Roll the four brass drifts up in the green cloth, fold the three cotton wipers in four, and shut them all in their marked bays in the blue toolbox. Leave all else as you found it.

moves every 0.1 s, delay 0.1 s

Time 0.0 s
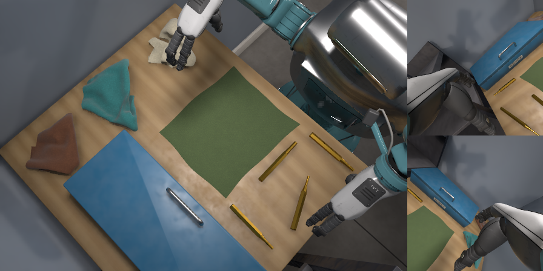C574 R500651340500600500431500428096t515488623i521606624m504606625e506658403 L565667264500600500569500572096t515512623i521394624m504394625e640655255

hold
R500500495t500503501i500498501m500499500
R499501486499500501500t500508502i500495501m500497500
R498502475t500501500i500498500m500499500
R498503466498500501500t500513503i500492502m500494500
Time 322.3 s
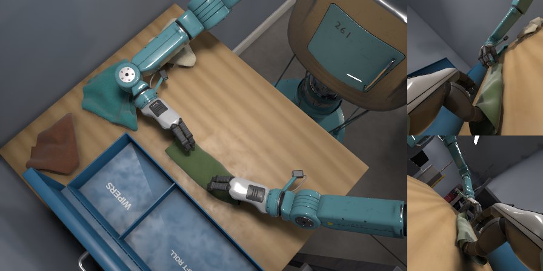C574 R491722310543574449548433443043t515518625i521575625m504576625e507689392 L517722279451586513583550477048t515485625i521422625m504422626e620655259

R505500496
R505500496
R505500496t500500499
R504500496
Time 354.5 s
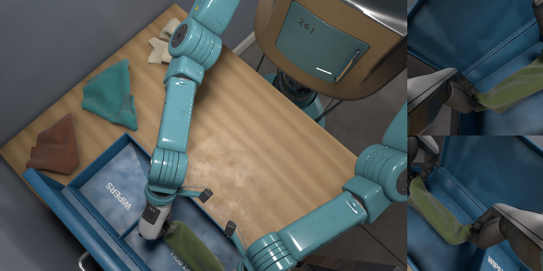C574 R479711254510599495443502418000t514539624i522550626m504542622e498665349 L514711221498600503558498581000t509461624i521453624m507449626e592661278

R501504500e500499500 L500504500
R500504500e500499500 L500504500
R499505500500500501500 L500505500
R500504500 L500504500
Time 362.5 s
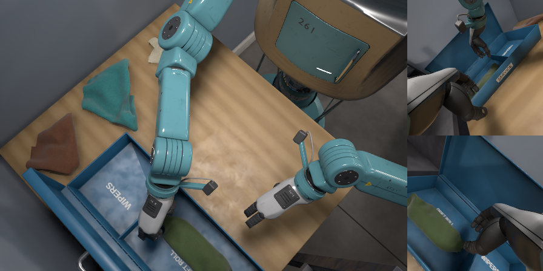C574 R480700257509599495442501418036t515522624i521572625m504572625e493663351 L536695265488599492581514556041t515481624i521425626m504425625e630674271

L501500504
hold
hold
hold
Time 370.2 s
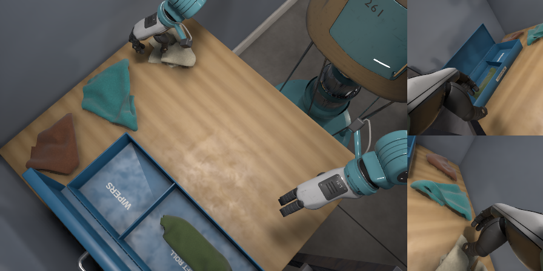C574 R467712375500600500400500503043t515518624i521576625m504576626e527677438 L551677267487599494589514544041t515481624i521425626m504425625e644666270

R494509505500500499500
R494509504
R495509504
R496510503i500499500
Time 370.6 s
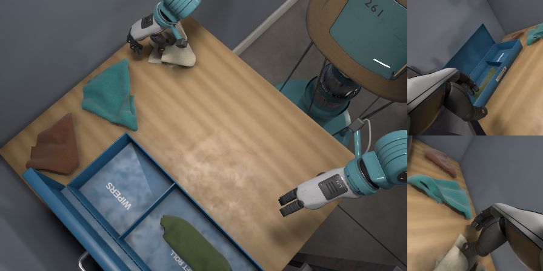C574 R464716377501600500400501503042t515518624i521576625m504576626e527677438 L551677267487599494589514544041t515481624i521425626m504425625e644666270

R498511502500500499500
R499511501e500500501
R500511501
R501511501
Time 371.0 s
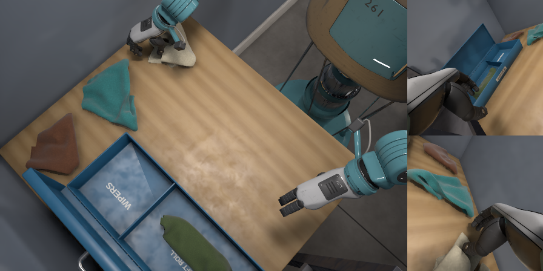C574 R464720377502600500400502503042t515518624i521575625m504576626e527677439 L551677267487599494589514544041t515481624i521425626m504425625e644666270

R502511500
R503510499
R507506499
R510503500
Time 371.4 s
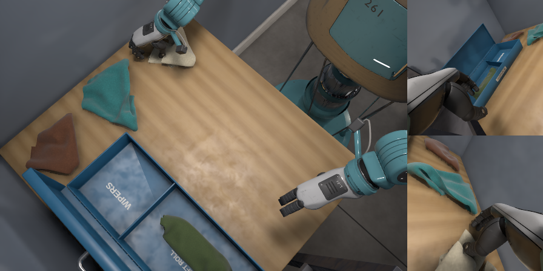C574 R465724377502600500400502503042t515518624i521575625m504576626e529678439 L551677267487599494589514544041t515481624i521425626m504425625e643666270

R510502500
R508502500
R506502500
R504502500
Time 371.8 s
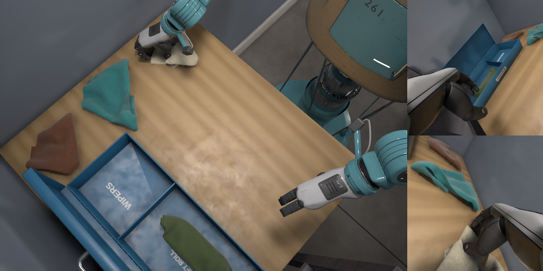C574 R469725377502600500400502503042t515519624i521575625m504576626e531679440 L551677267487599494589514544041t515481624i521425626m504425625e643666270

hold
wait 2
R500501500
R500502500
R500503500
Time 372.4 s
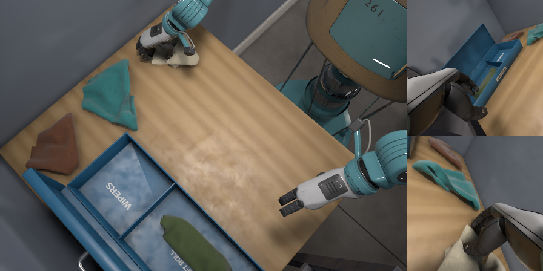C574 R469726377502600500400502503042t515519624i521575625m504576626e531679440 L551677267487599494589514544041t515481624i521425626m504425625e643666270

R500504500
hold
R501504500
Rt501505500i500495500m500495500
hold
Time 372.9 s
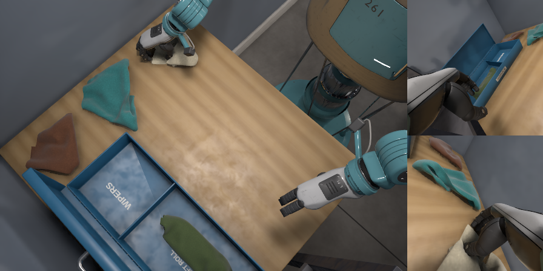C574 R469726377502600500400502503042t514519624i521575625m504576626e531679440 L552677267487599494589514544041t515481624i521425626m504425625e643666270

Ri500495500m500495500
Rt501505500i500495500m500494500
Ri500495500m500494500
Rt501505500i500494500m500494500
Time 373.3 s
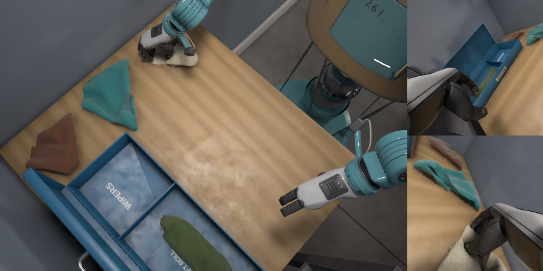C574 R470726377502600500400502503033t514521625i521568626m504569626e531679440 L552677267487599494589514544041t515481624i521425626m504425625e644666270

Rt501501500i500494500m500494500
Ri500494500m500494500
Ri500494500m500494500
Ri500494500m500494500
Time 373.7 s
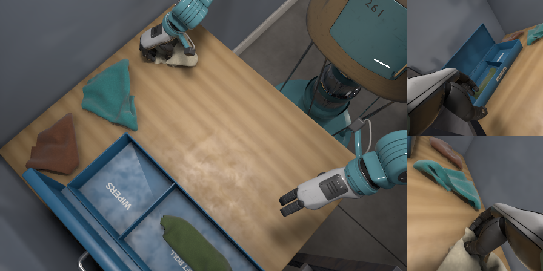C574 R469726377502600500400502503026t514520625i521562626m504561626e531679440 L552677267487599494589514544041t515481624i521425626m504425625e643666270

Ri500494500m500494500
Ri500493500m500494500
Ri500493499m500493499
Ri500493499m500493499
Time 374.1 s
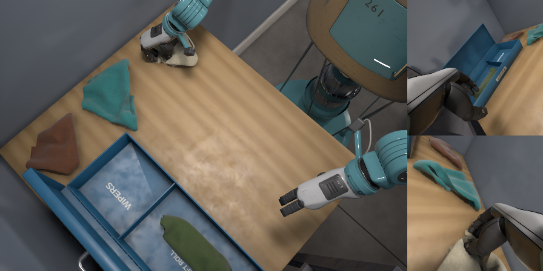C574 R469726377502600500400502503020t514520625i522555626m504555626e531679440 L552677267487599494589514544041t515481624i521425626m504425625e643666270

Ri500493498m500494499
Rt501505500i500497500m500499500
R500505501t501510499i499497499m500499499
Rt501514498i499496498m500497498
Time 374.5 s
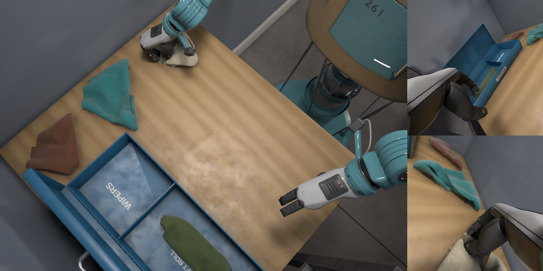C574 R469726377502600500400502503014t514520625i522549625m504550626e531679440 L552677267487599494589514544041t515481624i521425626m504425625e643666270

R500504501t502516497i499494497m500495498
Ri500496498
Rt502512498i500498499m501496499
hold
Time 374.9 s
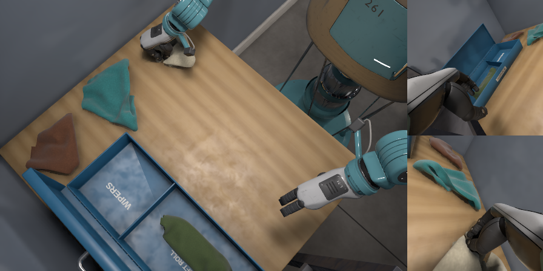C574 R469726377502600500400502503001t515528624i521542623m504547624e531679440 L552677267487599494589514544041t515481624i521425626m504425625e643666270

Ri500499499
Rt501511498m500497499
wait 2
R500502500t502516496i499495498m500495498
Rt502520494i499493496m501494497
R500501501t502520494
R500499501
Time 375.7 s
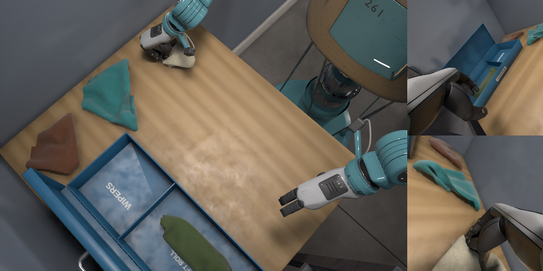C574 R469726377502600500400502503000t514530624i519544623m504546625e531679440 L552677267487599494589514544041t515481624i521425626m504425625e643666270

R500496500
R500493500
R499490500
R500488500
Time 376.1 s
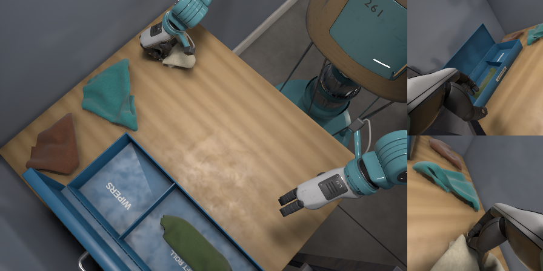C574 R469724377502600500400502503000t514531624i518545623m505546625e531679440 L551677267487599494589514544041t515481624i521425626m504425625e643666270

R500486500
R500486500
R500490500
hold
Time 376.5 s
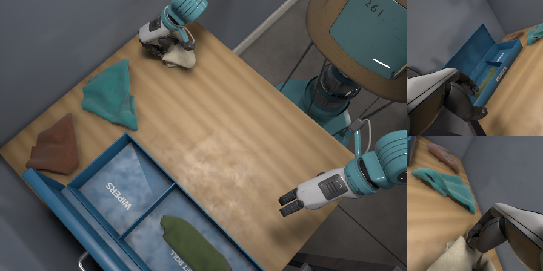C574 R469718377502600500400502503000t514531624i518545623m505546625e529678440 L551677267487599494589514544041t515481624i521425626m504425625e643666270

hold
hold
hold
R504495494500497501500 L500501502500501501500
R509489488500494502500 L499502503499502502500t500501500i500499500m500499500
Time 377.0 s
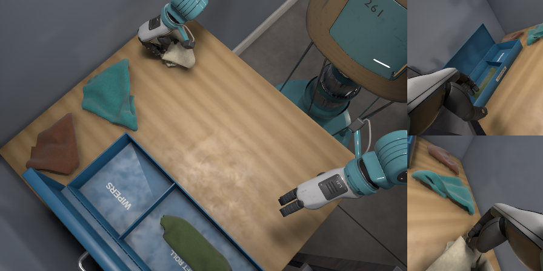C574 R469717377502600500400502503000t514531624i518545623m505546625e529678440 L551677267487599494589514544041t515481624i521425626m504425625e644666270

R514482481500491503500 L499503505498503503500
R517477476500488504500 L499503506498504504500t500502500i500498500m500498500
R518474474500487504500 L499504507498505505500
R518473473499487504500 L498504507498505505500
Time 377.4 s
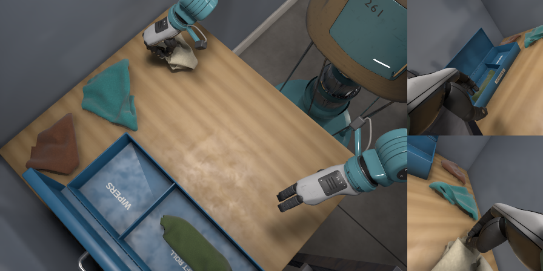C574 R475709368497600500401497488000t514531624i518545623m505546625e528677438 L551678269482598493590520539043t515482624i521424626m504424625e647669271

R517473473499487504500 L498504507498505505500
R517473473499486505500 L498504507498505505500t500502500i500499500m500499500
R516473473498486505500e490496489 L499504507499504505500
R516472473498487505500e489495488 L499504507499504504500i500498500m500498500
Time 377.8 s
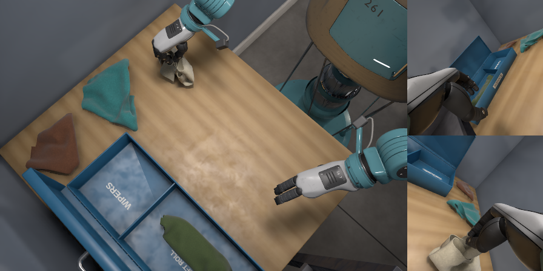C574 R482698357490599497406489469000t514531624i518545623m505546625e524677433 L550680272474596491591527531046t515483624i521423626m504423625e650671272

R515472474497487505500 L498504507498505504500
R514472473497487506500 L498504507498505505500t501501500
R514472473497486506500 L499504507499505505500
R514472474496486506500 L499505507499505505500t500502500i500499500m500499500
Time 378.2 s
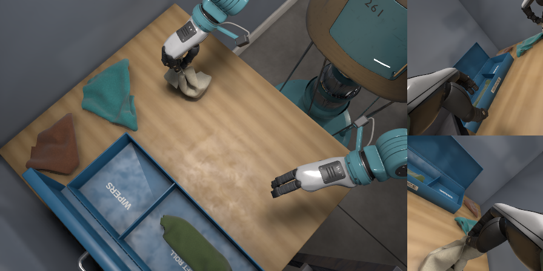C574 R488685345482598491415480452000t515531624i518545623m505546625e520675426 L549682275467594491591534524049t515485624i521421626m504421625e654673274

R513471475495487506500 L498505507499505505500
R512471475495487506500 L498504507499504505500t500502500i500498500m500499500
R512470475494487506500 L498504507499504505500
R512470476494487506500 L499504507499505505500m500499500
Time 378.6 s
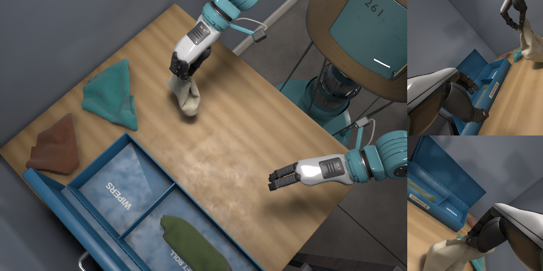C574 R494673334476595480428469438000t515531624i518545623m505546625e517673420 L548683278460591492589541518051t515486624i521420626m504420626e657674275

R512469476493486506500 L499504507499505505500t500501500
R511469477493486506500 L499504506499505505500t500501500i500499500m500498500
R510469477492487506500 L498505506500504505500
R510469478491487506500 L498504506500504505500t500502500i500499500
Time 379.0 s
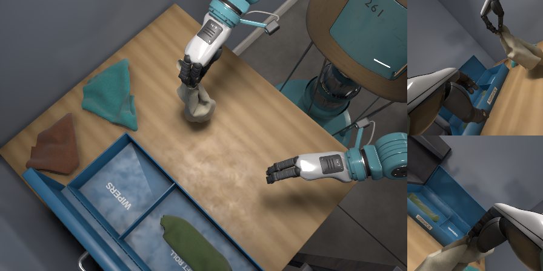C574 R498659323473590466445457429000t515531624i518545623m505546625e514670413 L547685281453588494587548511053t515487624i521419626m504419625e660676276

R509469478491487506500 L498504507500505505500t500501500
R508470479490488505500 L499504507500505505500t500502500i500499500m500499500
R507473481491489504500 L499504506500504505500t500501500
R506477485492491504500 L499504505500504504500
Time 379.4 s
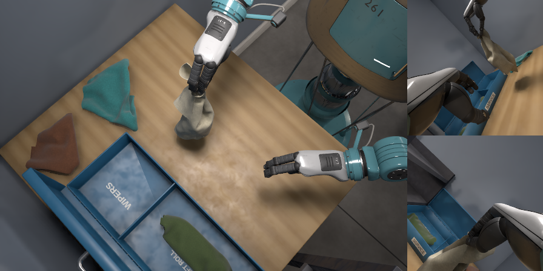C574 R502646313473582450462443427000t515531624i518545623m505546625e512668409 L546686284446584497584554505056t515489624i521418626m504418625e662676277

R504482489493493503500 L499503504500503503500
R503487492495495502500 L499502502499502502500
R501493496497497501500 L499501501
hold
